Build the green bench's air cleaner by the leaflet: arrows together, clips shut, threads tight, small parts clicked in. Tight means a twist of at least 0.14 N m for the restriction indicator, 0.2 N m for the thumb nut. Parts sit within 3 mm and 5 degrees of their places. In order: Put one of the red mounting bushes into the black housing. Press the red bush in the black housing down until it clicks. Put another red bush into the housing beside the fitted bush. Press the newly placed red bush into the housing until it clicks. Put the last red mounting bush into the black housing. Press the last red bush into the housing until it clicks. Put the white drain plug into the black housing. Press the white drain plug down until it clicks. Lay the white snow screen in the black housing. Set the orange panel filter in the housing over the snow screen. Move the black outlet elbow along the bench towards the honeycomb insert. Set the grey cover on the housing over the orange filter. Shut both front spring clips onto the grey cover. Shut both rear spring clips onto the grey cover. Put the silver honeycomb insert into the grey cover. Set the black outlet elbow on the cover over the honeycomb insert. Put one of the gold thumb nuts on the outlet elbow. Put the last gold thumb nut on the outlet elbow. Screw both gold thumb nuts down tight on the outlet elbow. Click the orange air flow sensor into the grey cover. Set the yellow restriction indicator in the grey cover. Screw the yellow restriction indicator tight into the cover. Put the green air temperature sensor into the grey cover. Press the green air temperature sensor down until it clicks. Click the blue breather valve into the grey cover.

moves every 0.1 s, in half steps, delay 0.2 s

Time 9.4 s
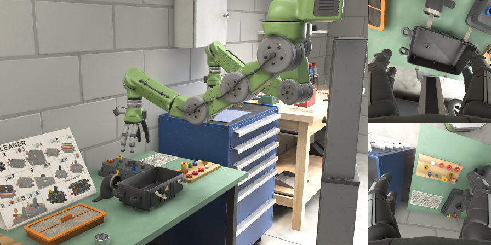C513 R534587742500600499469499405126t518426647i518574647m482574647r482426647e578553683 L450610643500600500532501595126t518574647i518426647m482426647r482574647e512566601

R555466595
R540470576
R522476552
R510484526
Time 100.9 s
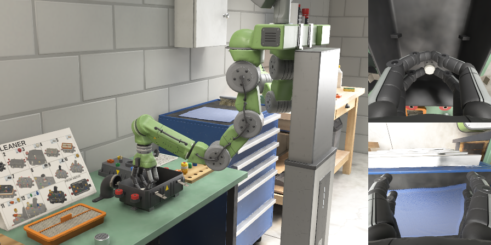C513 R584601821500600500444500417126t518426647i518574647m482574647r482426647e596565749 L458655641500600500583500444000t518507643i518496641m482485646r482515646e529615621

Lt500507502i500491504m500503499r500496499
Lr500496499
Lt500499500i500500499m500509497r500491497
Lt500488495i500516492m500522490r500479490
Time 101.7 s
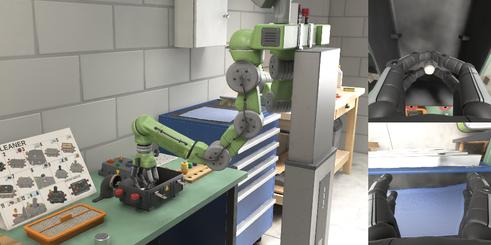C513 R584601821500600500444500417126t518426647i518574647m482574647r482426647e596565749 L458655641500600500583500444000t518507643i518496641m482485646r482515645e529615621

Lt500507502i500491504m500503499r500497499
Lt500506502r500496499
hold
Lt500493498i500509496m500516494r500484494
Lt500484493i500522488m500527487r500473487
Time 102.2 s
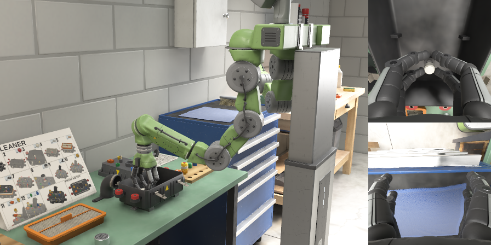C513 R584601821500600500444500417126t518426647i518574647m482574647r482426647e596565749 L458655641500600500583500444005t518512644i518490644m482484646r482517646e529615621

Lt500482491i500525486m500531484r500469484
Lt500489494i500515491m500527486r500473486
L500502497t500497499i500505498m500518493r500482493
L499508496t500504501i500496502m500508497r500492497
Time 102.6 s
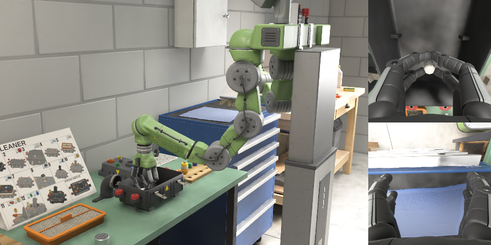C513 R584601821500600500444500417126t518426647i518574647m482574647r482426647e596565749 L458655641500600500583500444000t518506643i518496641m482485646r482515646e529615621

L499514496t500507502i500491504m500503499r500497499
L499516496500498500500
L499514499t500499499i500501499m500511496r500490496
L500512497t500488495i500517492m500523490r500478490
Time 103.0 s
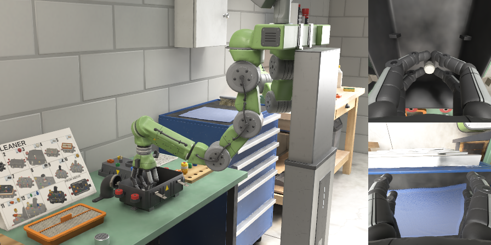C513 R585601821500600500444500417126t518426647i518574647m482574647r482426647e596565749 L458656640500600500583500444001t518510644i518493643m482484646r482516646e529616621

L501510499t500481491i500526485m500531483r500469483
L501510499i500520488r500469484
L501510499t500494497i500509495m500521490r500478490
Lt500501500i500500501m500511496r500488496
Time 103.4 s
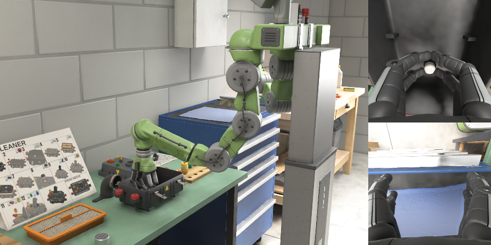C513 R584601821500600500444500417126t518426647i518574647m482574647r482426647e596565749 L457659640500600500583500444000t518507642i518496642m482486646r482515645e530616621

Lt500507503i500491504m500502500r500497500
hold
Lt500504502i500494502r500496499
Lt500492497i500510495m500516494r500483493
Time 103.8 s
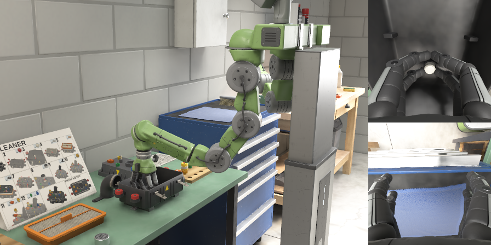C513 R584601821500600500444500417126t518426647i518574647m482574647r482426647e596565749 L457660640500600500583500444000t518509643i518494643m482485646r482516646e530617621

Lt500483492i500523488m500527487r500472487
Lt500482491i500525486m500530484r500469484
Lt500488493i500518490m500528485r500470485
Lt500495497i500508496m500519491r500480491
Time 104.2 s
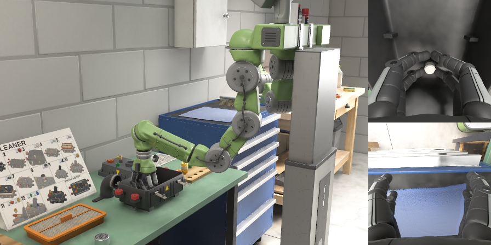C513 R584601821500600500444500417126t518426647i518574647m482574647r482426647e596565749 L457660640500600500583500444000t518507643i518495642m482486646r482515646e530617621

Lt500502501i500498501m500509497r500489497
Lt500507502i500491503m500502499r500497499
Lt500506502i500491503m500502499
Lt500499499i500501499m500510496r500488495
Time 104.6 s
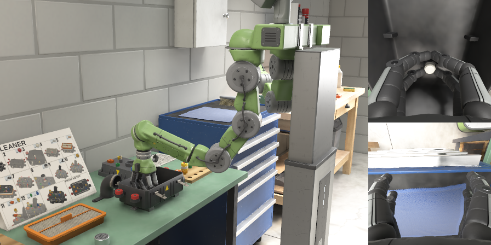C513 R584601821500600500444500417126t518426647i518574647m482574647r482426647e596565749 L457660640500600500583500444000t518508644i518495642m482486646r482516646e530617621

Lt500487495i500517492m500522490r500477490
Lt500481491i500526486m500530484r500469484
Lt500486493i500519489m500528485r500471485
Lt500495497i500508496m500519492r500480492
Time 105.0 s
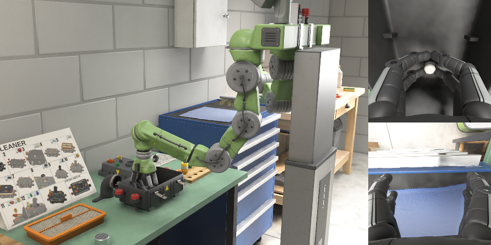C513 R584601821500600500444500417126t518426647i518574647m482574647r482426647e596565749 L457660640500600500583500444000t518507643i518496641m482486645r482515645e530617621

Lt500502500i500498501m500509497r500490497
Lt500507502i500491504m500502500r500497500
hold
Lt500499500i500501500m500510497r500489496
Lt500487495i500517492m500522490r500477490
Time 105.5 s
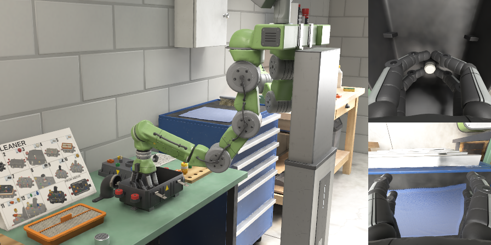C513 R584601821500600500444500417126t518426647i518574647m482574647r482426647e596565749 L457660640500600500583500444003t518511644i518491644m482485646r482516646e530617621

Lt500481491i500526485m500530484r500469483
Lt500486493i500519489m500528485r500470485
Lt500494497i500509496m500518492r500480491
Lt500502501i500499501m500509497r500490497
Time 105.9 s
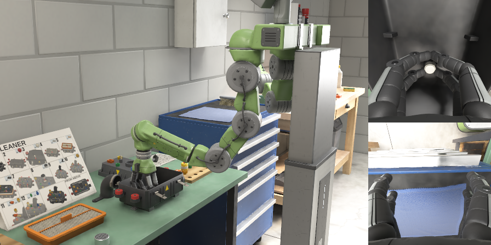C513 R584601821500600500444500417126t518426647i518574647m482574647r482426647e596565749 L457660640500600500583500444000t518506643i518496642m482487645r482514645e530617621

Lt500507502i500491503m500501499r500497499
Lm500502500
Lt500503501i500495502m500504499r500495499
Lt500491496i500511495m500516493r500483493
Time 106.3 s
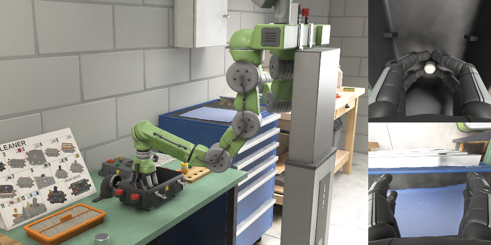C513 R584601821500600500444500417126t518426647i518574647m482574647r482426647e596565749 L457660640500600500583500444003t518511644i518492644m482485646r482516646e530617621

Lt500483492i500524487m500527486r500472486
Lt500483491i500524486m500529484r500469484
Lt500491496i500514493m500523489r500475488
Lt500498499i500504498m500513495r500485494
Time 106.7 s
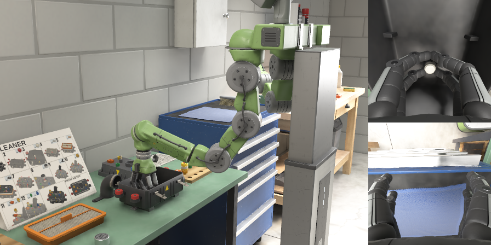C513 R584601821500600500444500417126t518426647i518574647m482574647r482426647e596565749 L457660640500600500583500444000t518506642i518496642m482487645r482515646e530617621

Lt500505503i500494503m500503500r500495499
Lt500507502i500492503m500501500r500497499
Li500493503r500497499
Lt500499499i500501499m500508497r500491497
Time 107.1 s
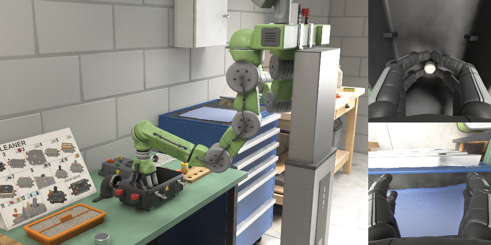C513 R584601821500600500444500417126t518426647i518574647m482574647r482426647e596565749 L457660640500600500583500444000t518509644i518493643m482486646r482515646e530617621

Lt500498500i500501500m500506498r500494498
L504500501t500504501i500495501m500499500r500500499
L504498501t500512503i500487503m500493501r500506501
Lt500512502i500487502m500491501r500507501
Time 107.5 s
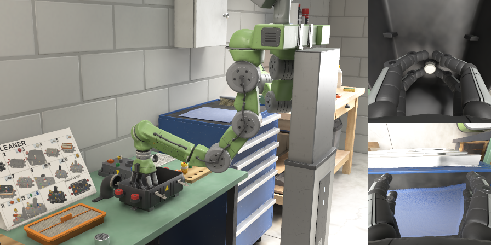C513 R584601821500600500444500417126t518426647i518574647m482574647r482426647e596565749 L457660640500600500583500444006t518512645i518489644m482486646r482516646e530617621

Lm500492501r500507501
Lm500496500r500504500
Lt500499500i500499500m500499500r500501500
L500490497500504500500t500499500
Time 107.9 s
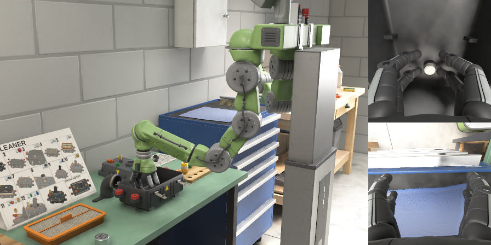C513 R585602821500600500444500417126t518426647i518574647m482574647r482426647e596565749 L458660640500600500583500444030t518524647i518477646m482477647r482523647e530617621

L501476499500510500500
L503474500500528500500
L504482501500550500500
L506490503500566500500
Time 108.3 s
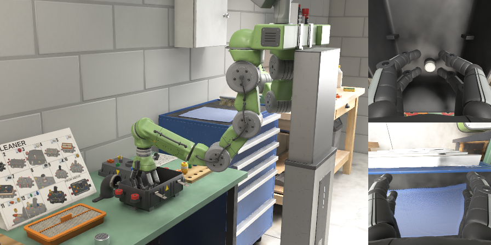C513 R584601821500600500444500417126t518426647i518574647m482574647r482426647e596565749 L458657640500600500580500440030t518523647i518477646m482477647r482523647e530616621

L508492503500574500500
L508494503500578500500
L507496504500578500500
L507496504500568500500
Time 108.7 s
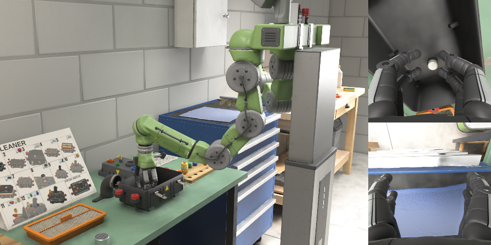C513 R584601821500600500444500417126t518426647i518574647m482574647r482426647e596565749 L459655641500600499543500410030t518523647i518477646m482477647r482523647e530614621

L508500503501556499500
L506506503501538499500
L503516500500520500500
L501524496
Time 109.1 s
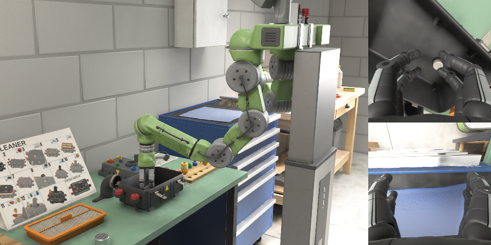C513 R585601821500600500444500417126t518426647i518574647m482574647r482426647e596565749 L460655642500600500498500400030t518523647i518477646m482477647r482523647e532612621

L500528492
L503534489
L500544489501500499500r500502502
L501542493r500505505
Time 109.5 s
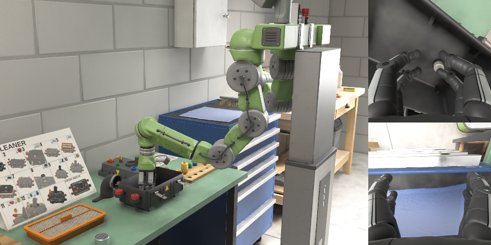C513 R585601821500600500444500417126t518426647i518574647m482574647r482426647e596565749 L460658642499600499493499400030t518523647i518477646m482477647r482520644e532613621

L501538496r500507508
Lr500510510
Lr500513511
Lr500516512
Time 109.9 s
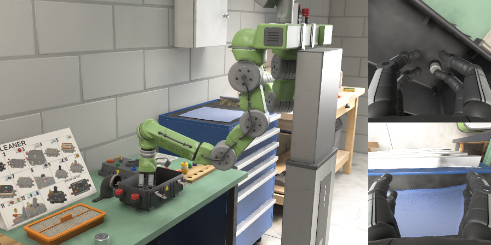C513 R586601821500600500444500417126t518426647i518574647m482574647r482426647e596565749 L460659640496600499494498400030t518523647i518477646m482477647r482515639e533614621

L501520507r500518512
L503498511r500519512
L501486513
L501478510r500515506
L501478504r500512503
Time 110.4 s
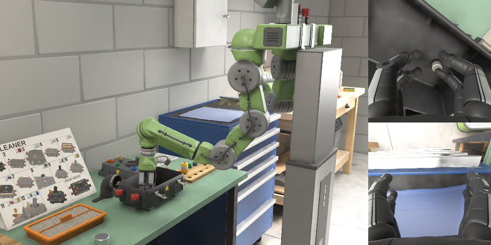C513 R585601821500600500444500417126t518426647i518574647m482574647r482426647e596565749 L460657642497600499493499400030t518523647i518477646m482477647r482519646e533614621

L504484499r500498498
Lr500491495
Lr500491495
R499500499t500501500i500499500m500499500r500501500 Lr500495497
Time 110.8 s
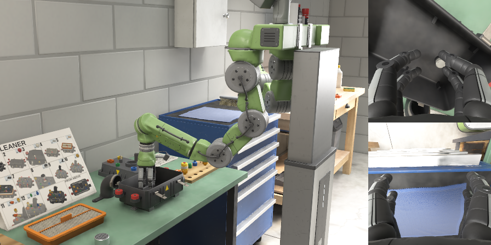C513 R584601821500600500444500417126t518426647i518574647m482574647r482426647e596565749 L460654643500600500493499400030t518523647i518477646m482477647r482533651e532612622

R482504496500494500500t500507500i500494500m500494500r500506500 L497484497r500498499
R458508492499486499500t500512500i500488500m500488500r500512500e482496496 L497460492e496494501
R429512480499474496500t500511500i500489500m500489500r500511500 L493442465
R404512469499460496500t500509499i500489499m500489499r500511499 L483438429
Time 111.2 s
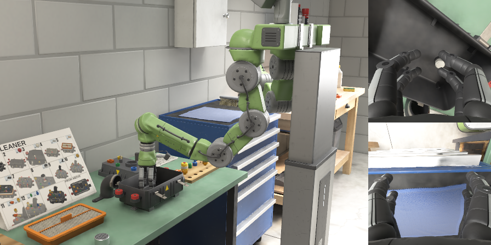C513 R583602821500600500445500416126t518428647i518571647m482571647r482429647e596565749 L461652643500600500493500400030t518523647i518477646m482477647r482523647e531611622

R388510453499446493500t500506500i500489500m500489500r500511500 L473450397
R383504439497434492500t500505500i500489500m500489500r500511500 L469466378
R387498429499428490500t500505500i500488500m500488500r500512500 L468486368
R395494426500426492500t500507500i500489500m500489500r500511500e452502460 L467498366
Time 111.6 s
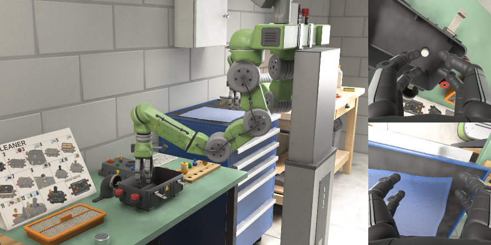C513 R565605816504600499470500405098t518442647i518556647m482556647r482444647e587564746 L457641631500600500493500400030t518523647i518477646m482477647r482523647e529605619

R404496426501426490500t500508500i500489500m500489500r500511500 L467512366
R409498429501426490500t500509500i500490500m500490500r500510500 L469522370
R414500431503426492500t500509500i500495500m500495500r500505500 L470532380499500501500
R417506434504426493500t500509500i500496500m500496500r500504500 L475540393
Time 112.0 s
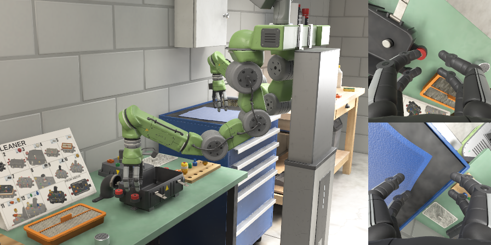C513 R543604801511599503522500402077t518450647i518543647m482543647r482457647e577564738 L450640603501600501493501400030t518523647i518477646m482477647r482523647e522603612

R417512436506426492500t500508500 L482538419
R418518441507428493500t500506499i500486498m500486498r500514498 L489532446
R419526448507426496500t500501500i500499500m500499500r500501500 L494518475
R421534452508426497500t500501500 L500506492
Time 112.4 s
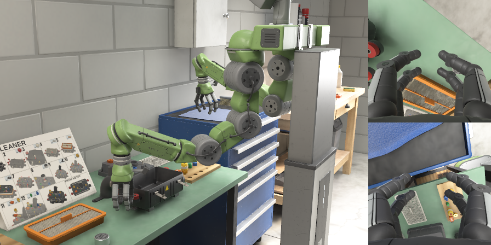C513 R524605787514598514569500428060t518461647i518537647m482537647r482463647e571564729 L445647581501600501493501400030t518523647i518477646m482477647r482523647e515605605

R421540458508426497500
R419548462510426499500
R418556469510426501500
R417562473508426503500
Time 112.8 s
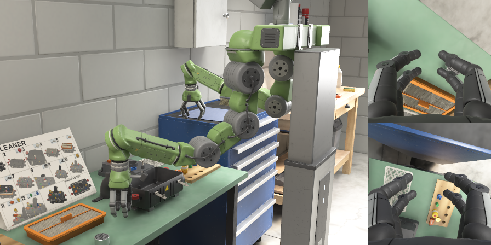C513 R507612777508596526596499474055t518463647i518535647m482535647r482465647e566570722 L444650578500600500493500400030t518523647i518477646m482477647r482523647e515605603

R417570482510426504500
R414576487510426507500 L501498501
R412586494508426508500
R411592501508430508500
